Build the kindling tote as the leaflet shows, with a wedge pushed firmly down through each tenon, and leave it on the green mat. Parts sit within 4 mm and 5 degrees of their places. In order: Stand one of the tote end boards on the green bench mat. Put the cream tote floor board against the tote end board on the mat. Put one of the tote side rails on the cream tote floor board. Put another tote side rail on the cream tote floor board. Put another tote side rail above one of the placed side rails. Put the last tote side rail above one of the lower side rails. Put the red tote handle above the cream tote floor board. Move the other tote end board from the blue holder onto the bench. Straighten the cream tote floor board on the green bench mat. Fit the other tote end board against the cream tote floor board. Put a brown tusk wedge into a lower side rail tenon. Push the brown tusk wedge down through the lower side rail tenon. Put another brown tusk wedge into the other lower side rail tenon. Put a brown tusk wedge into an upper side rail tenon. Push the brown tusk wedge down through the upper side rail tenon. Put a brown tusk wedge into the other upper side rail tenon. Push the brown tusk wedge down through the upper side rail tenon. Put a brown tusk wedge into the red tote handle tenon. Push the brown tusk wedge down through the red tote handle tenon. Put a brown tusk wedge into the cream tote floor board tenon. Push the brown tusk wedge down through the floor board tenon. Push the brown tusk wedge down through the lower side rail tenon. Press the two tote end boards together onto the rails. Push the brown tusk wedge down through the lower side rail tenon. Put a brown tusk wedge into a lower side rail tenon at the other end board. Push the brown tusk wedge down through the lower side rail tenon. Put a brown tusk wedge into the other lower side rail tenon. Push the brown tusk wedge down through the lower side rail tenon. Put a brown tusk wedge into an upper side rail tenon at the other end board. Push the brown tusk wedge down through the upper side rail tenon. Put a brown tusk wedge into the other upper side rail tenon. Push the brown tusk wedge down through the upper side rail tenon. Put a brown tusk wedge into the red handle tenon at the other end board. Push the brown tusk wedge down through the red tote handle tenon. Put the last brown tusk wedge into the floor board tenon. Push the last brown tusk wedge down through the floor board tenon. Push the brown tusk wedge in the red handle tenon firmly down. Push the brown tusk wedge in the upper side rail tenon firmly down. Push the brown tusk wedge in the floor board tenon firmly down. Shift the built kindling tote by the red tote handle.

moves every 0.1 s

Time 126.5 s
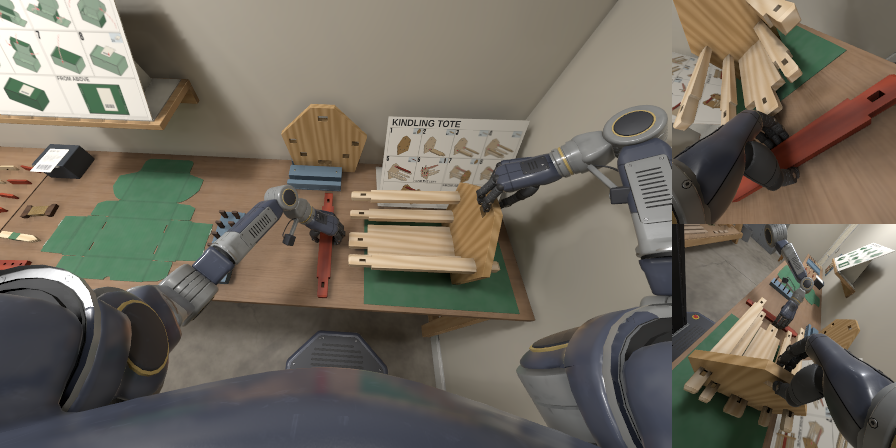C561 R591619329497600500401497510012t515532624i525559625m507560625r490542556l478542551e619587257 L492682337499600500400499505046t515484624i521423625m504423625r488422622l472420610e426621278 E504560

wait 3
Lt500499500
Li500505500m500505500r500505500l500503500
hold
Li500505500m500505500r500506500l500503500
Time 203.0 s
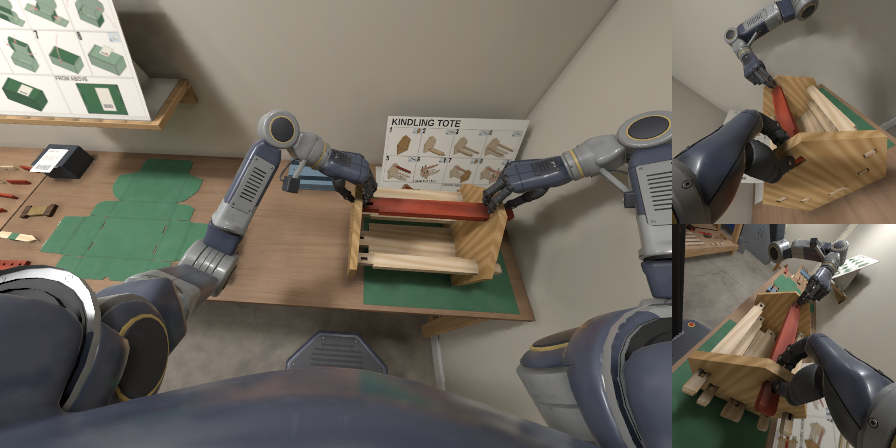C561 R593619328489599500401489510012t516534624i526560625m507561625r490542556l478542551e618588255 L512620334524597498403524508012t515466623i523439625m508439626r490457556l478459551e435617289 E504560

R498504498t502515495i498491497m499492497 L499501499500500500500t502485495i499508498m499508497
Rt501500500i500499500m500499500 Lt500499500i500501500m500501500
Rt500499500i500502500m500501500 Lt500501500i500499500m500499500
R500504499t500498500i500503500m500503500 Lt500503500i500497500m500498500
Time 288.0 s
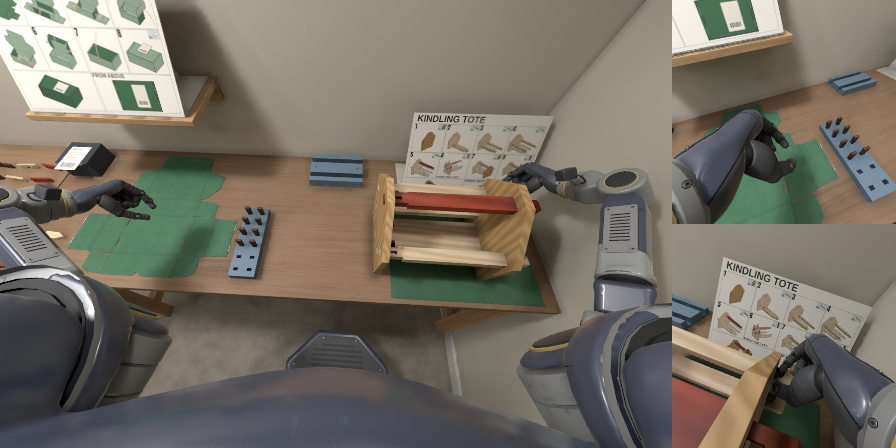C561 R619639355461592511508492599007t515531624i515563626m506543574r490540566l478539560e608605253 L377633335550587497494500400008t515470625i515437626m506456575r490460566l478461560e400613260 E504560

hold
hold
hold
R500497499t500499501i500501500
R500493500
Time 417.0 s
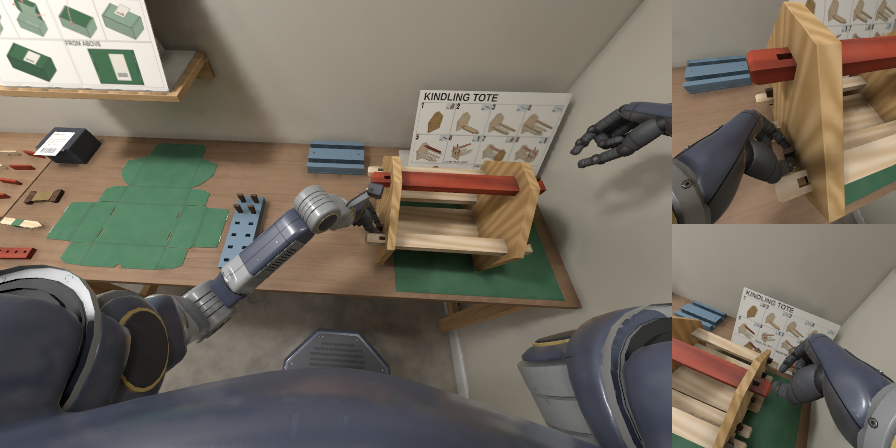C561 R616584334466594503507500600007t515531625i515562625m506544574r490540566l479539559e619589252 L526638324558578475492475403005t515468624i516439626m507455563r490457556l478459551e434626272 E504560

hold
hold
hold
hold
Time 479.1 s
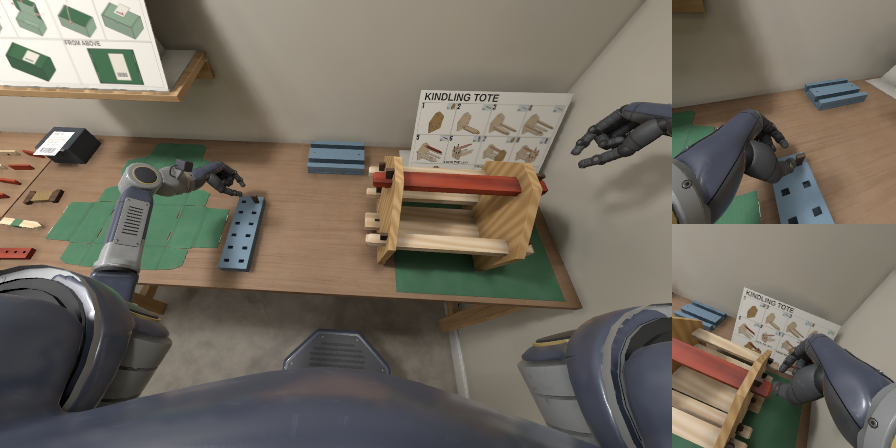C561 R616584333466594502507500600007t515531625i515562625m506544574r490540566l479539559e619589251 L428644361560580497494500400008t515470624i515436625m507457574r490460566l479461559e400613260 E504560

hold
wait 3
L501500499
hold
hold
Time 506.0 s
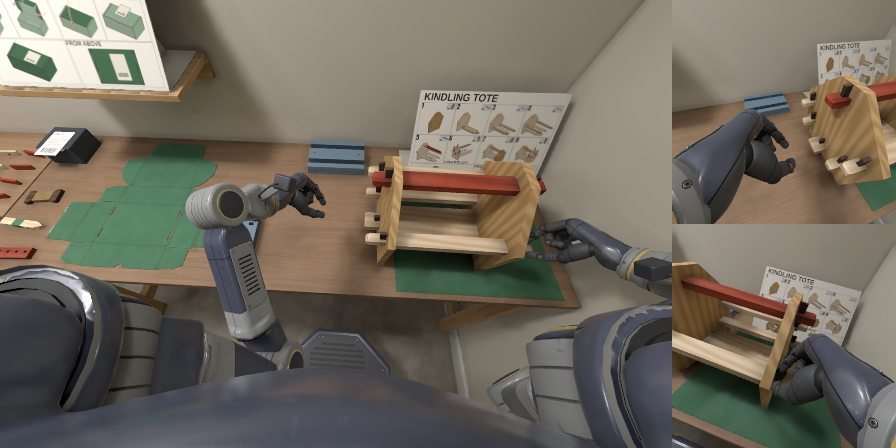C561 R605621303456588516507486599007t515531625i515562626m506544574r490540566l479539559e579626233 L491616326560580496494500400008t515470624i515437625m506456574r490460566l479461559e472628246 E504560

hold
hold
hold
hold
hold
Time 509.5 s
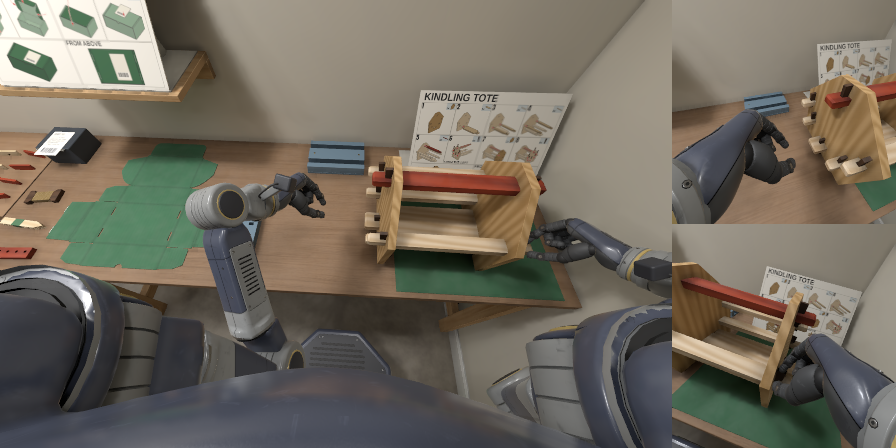C561 R605621303456588516507485599007t515531625i515562626m506544574r490540566l479539559e579626233 L491616326560580496494500400008t515470624i515437625m506456574r490460566l479461559e472628246 E504560

hold
hold
hold
hold
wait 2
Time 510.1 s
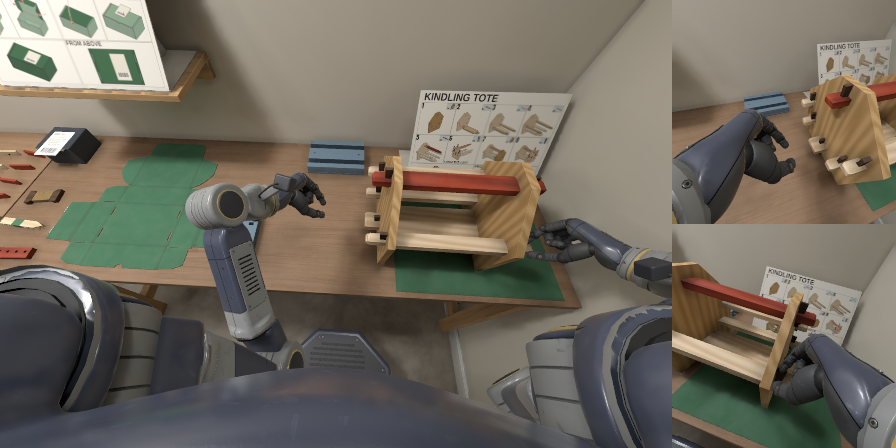C561 R605621303456588516507485599007t515531625i515563626m506544574r490540566l479539559e579626233 L491616326560580496494500400008t515470624i515437625m506456574r490460566l479461559e472628246 E504560

Ri499501500
hold
hold
hold
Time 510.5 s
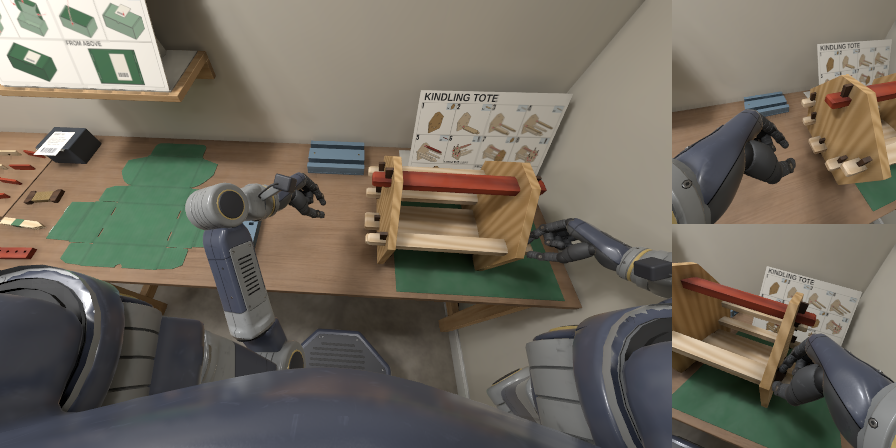C561 R605621303456588516507485599007t515531625i515562625m506544574r490540566l479539559e579626233 L491616326560580496494500400008t515470624i515437625m506456574r490460566l479461559e472628246 E504560

hold
hold
hold
hold
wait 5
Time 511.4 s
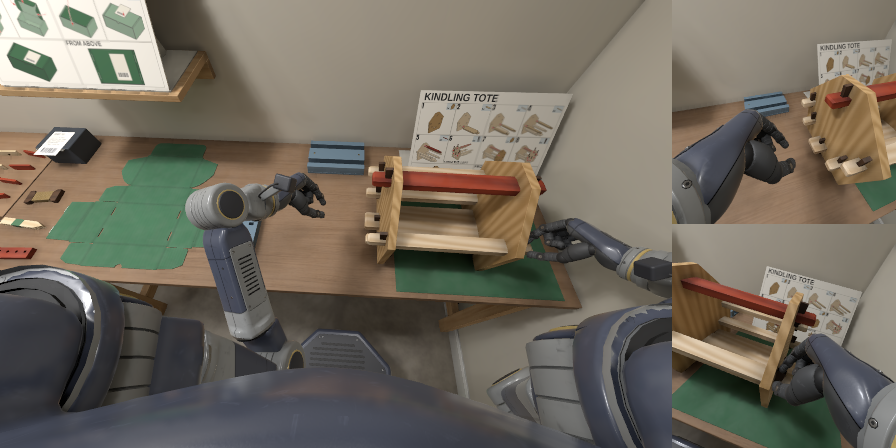C561 R605621303456588516507485599007t515531625i515562625m506544574r490540566l479539559e579626233 L491616326560580496494500400008t515470624i515437625m506456574r490460566l479461559e472628246 E504560

hold
hold
hold
hold
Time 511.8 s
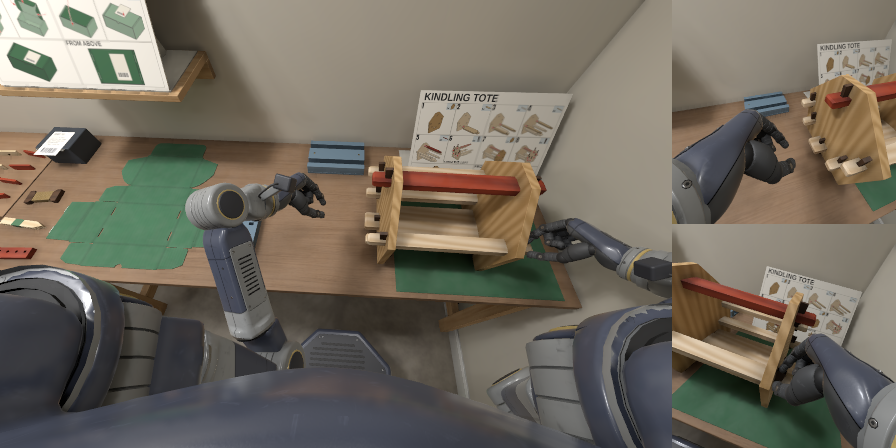C561 R605621303456588516507485599007t515531625i515562625m506544574r490540566l479539559e579626233 L491616326560580496494500400008t515470624i515437625m506456574r490460566l479461559e472628246 E504560

hold
hold
hold
Ri499501501
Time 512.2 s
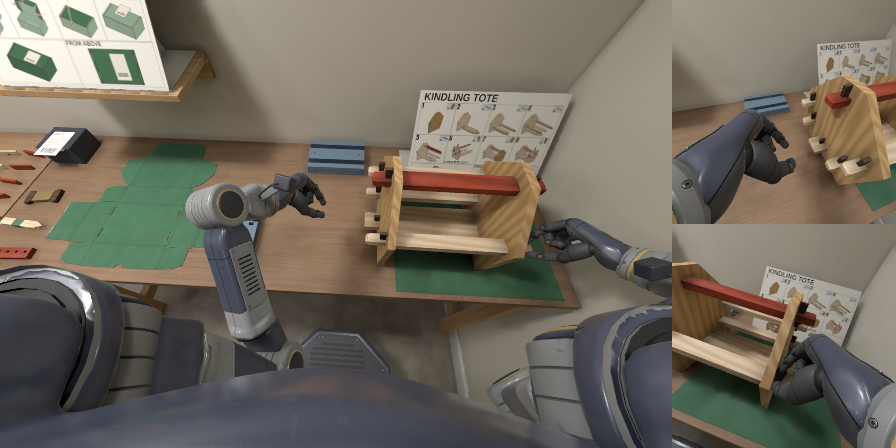C561 R605621303456588516507485599007t515531625i515562625m506544574r490540566l479539559e579626233 L491616326560580496494500400008t515470624i515437625m506456574r490460566l479461559e472628246 E504560

hold
hold
hold
hold
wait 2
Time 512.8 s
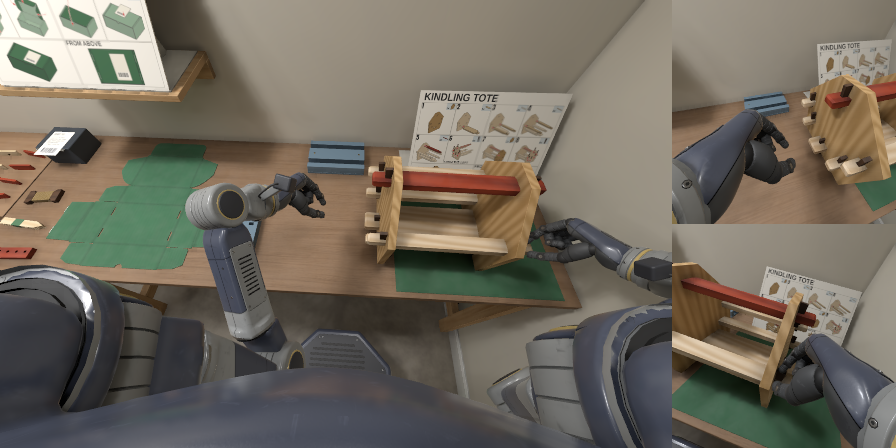C561 R605621303456588516507485599006t515531625i515562626m506544574r490540566l479539559e579626233 L491616326560580496494500400008t515470624i515437625m506456574r490460566l479461559e472628246 E504560

Ri499502500
hold
hold
hold
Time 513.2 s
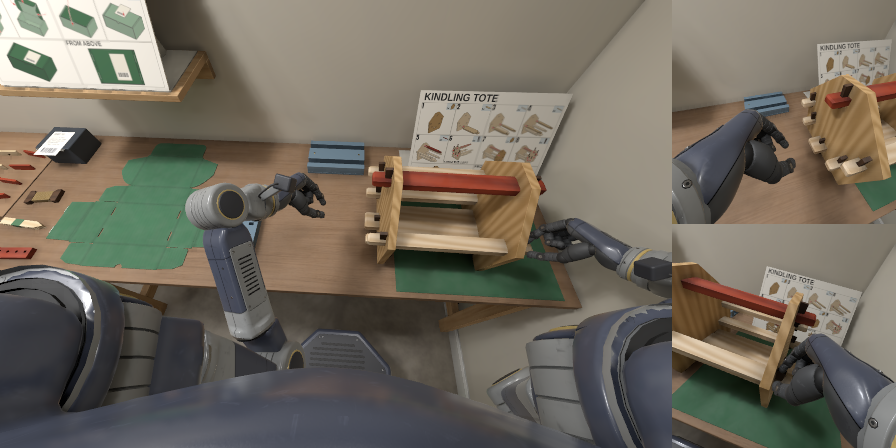C561 R605621303456588516507485599007t515531625i515562626m506544574r490540566l479539559e579626233 L491616326560580496494500400008t515470624i515437625m506456574r490460566l479461559e472628246 E504560

R500502499
R500498499
R502492499499501500500i499501500
R504487499498501501500
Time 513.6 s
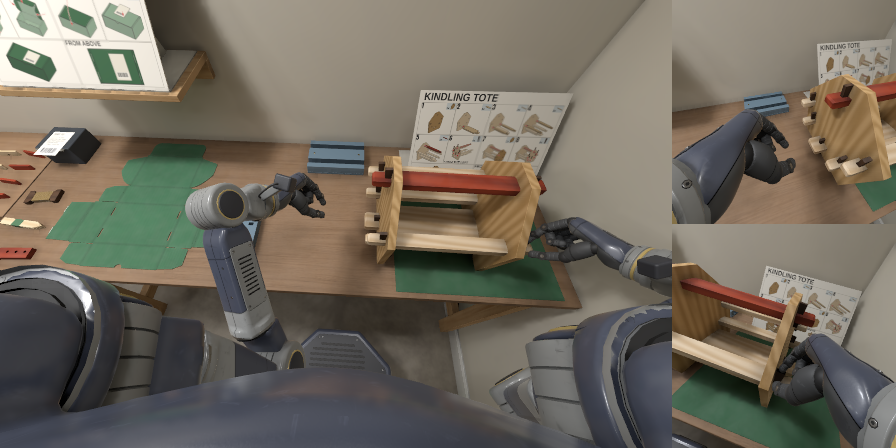C561 R606619303456589516508487599007t515531625i515563626m506544574r490540566l479539559e580626233 L491616326560580496494500400008t515470624i515437625m506456574r490460566l479461559e471627246 E504560

R511488503496503504500i500499500
R518492510494505507500
R521502520494505509500
R521513529494505509500
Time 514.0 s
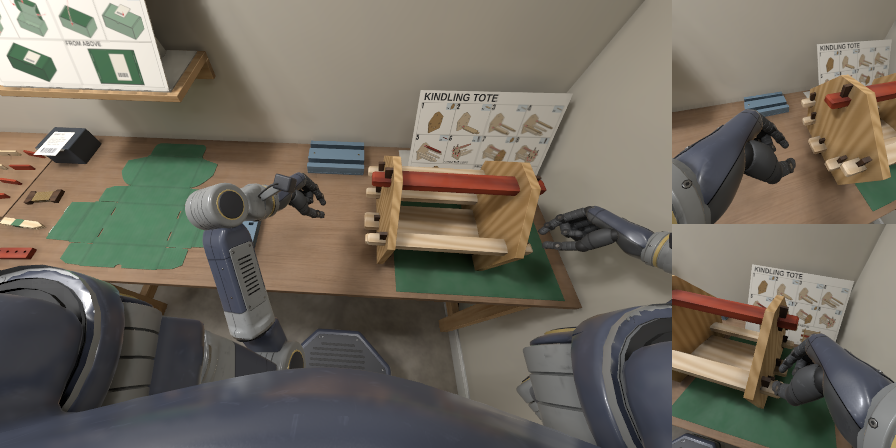C561 R613617308448585511515496599007t515531625i515563626m506544574r490540566l479539559e591620236 L491616326560580496494500400008t515470624i515437625m506456574r490460566l479461559e471628246 E504560

R515521533496504508500
R508526533498502506500
R499529529501499504500
R493529523504497503500e496503507
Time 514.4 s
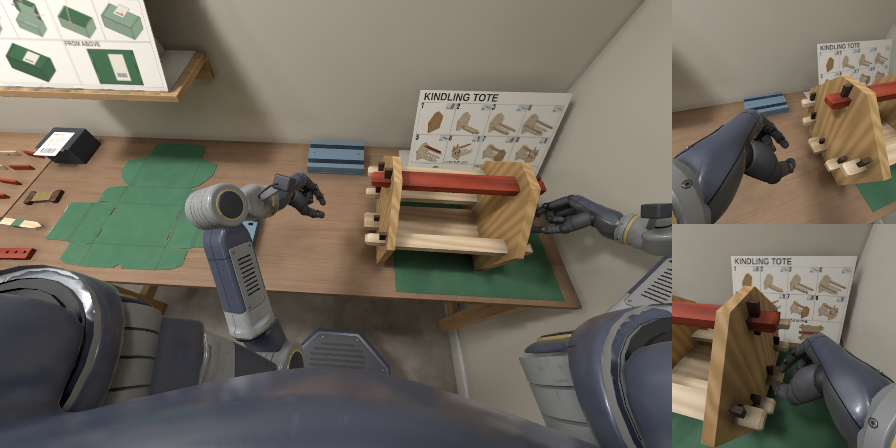C561 R617626321440580509517502598007t515531625i515562626m506544574r490540566l479539559e595618242 L490616325560580496494500400008t515470624i515437625m506456574r490460566l479461559e471628246 E504560

R489525516506497501500e493505503
R487520511506496499500
R484516507507496498500
R482512504507497496500
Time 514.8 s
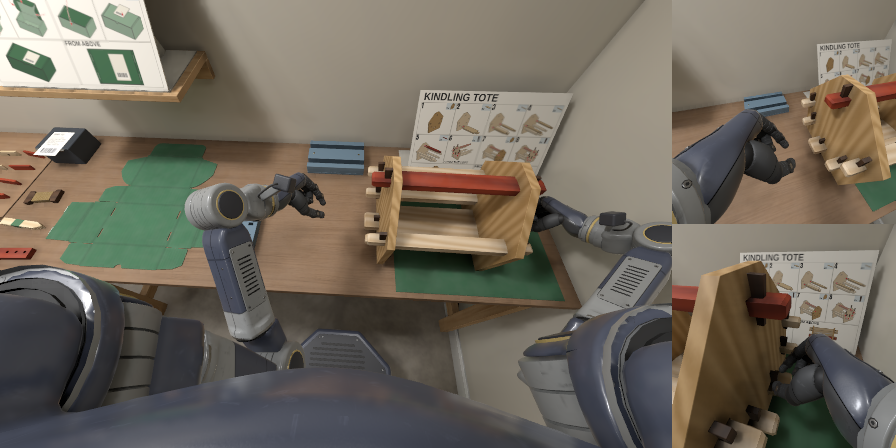C561 R613637328438578511511494599007t515531625i515562626m506544574r490540566l479539559e591621243 L490616325560580496494500400008t515470624i515437625m506456574r490460566l479461559e471628246 E504560

R485507502506498496500
R490503500504499497500
hold
hold
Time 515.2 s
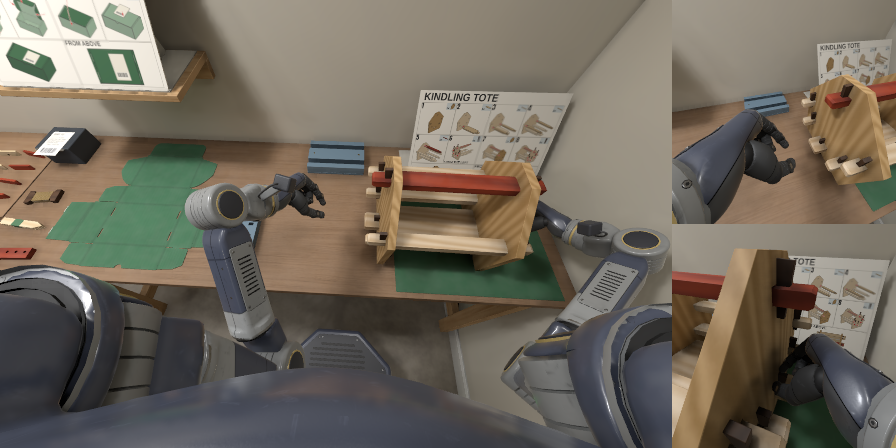C561 R608640329442580516508486599007t515531625i515562626m506544574r490540566l479539559e586623242 L491616325560580496494500400008t515470624i515437625m506456574r490460566l479461559e471628246 E504560

hold
hold
R498502500
R498505501501499500500
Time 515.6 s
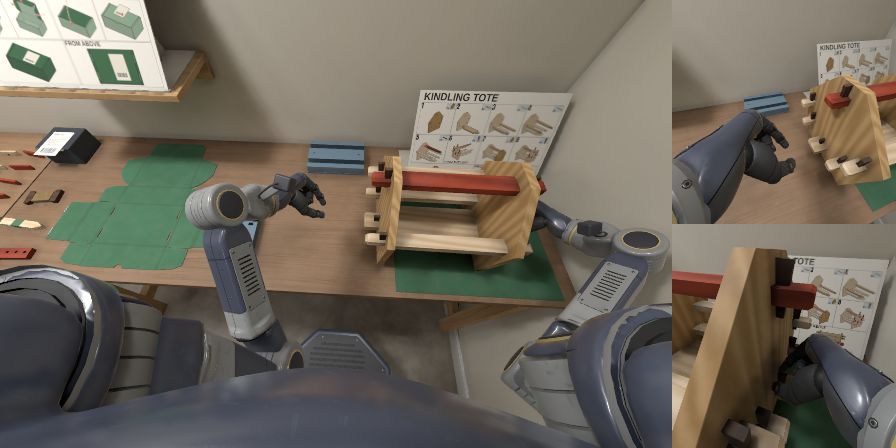C561 R608640329442580516508486599007t515531625i515562626m506544574r490540566l479539559e586623242 L491616325560580496494500400008t515470624i515437625m506456574r490460566l479461559e471628246 E504560

R498507501
R499507500
R499507499
R499506499
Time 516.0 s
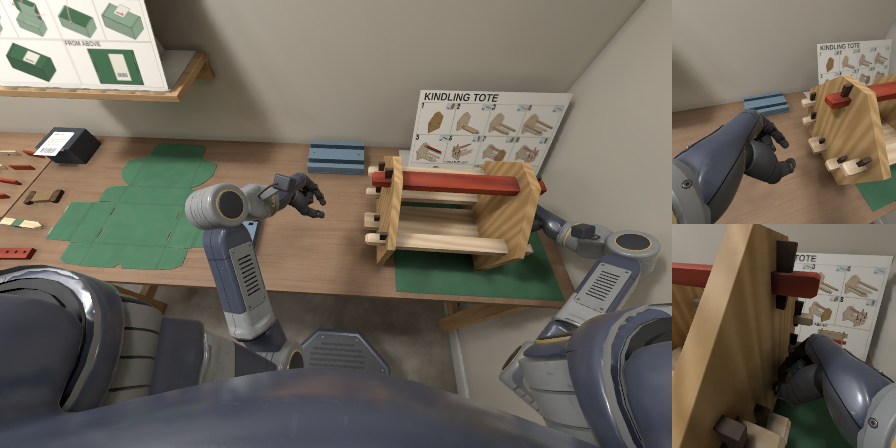C561 R608643330442580516507485599007t515531625i515562626m506544574r490540566l479539559e585624242 L491616325560580496494500400008t515470624i515437625m506456574r490460566l479461559e471627246 E504560

R499507499
R499509499
hold
Ri499501500
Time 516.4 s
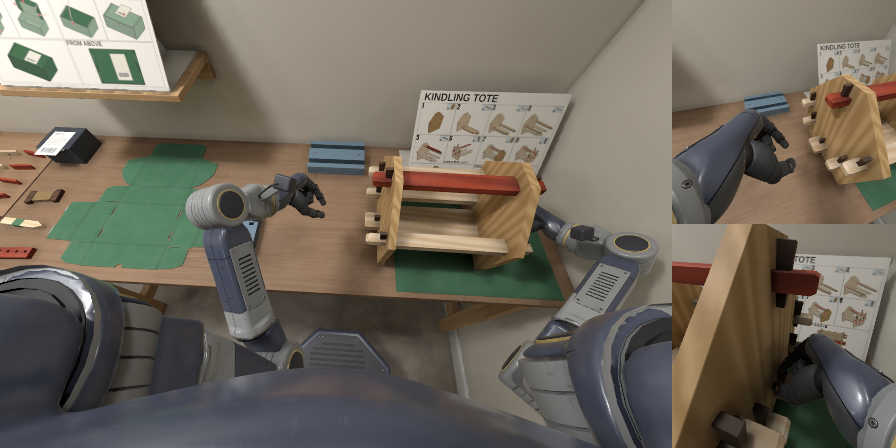C561 R608643331442579518507484598006t515531625i516562626m506544574r490540566l479539559e586624243 L491616326560580496494500400008t515470624i515437625m506456574r490460566l479461559e472628247 E504560

hold
hold
Ri498501500
R498506499
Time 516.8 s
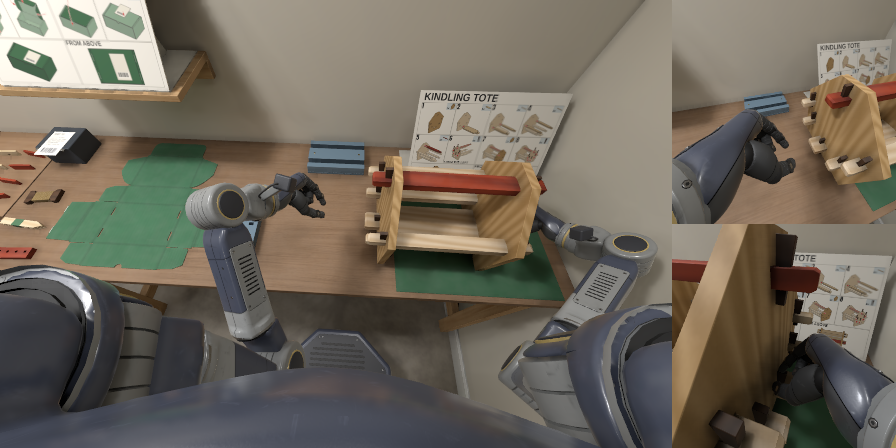C561 R608644330442579517507484598007t515531625i516562625m506544574r490540566l479539559e585624243 L491616326560580496494500400008t515470624i515437625m506456574r490460566l479461559e472628246 E504560

hold
hold
Ri498500500
hold
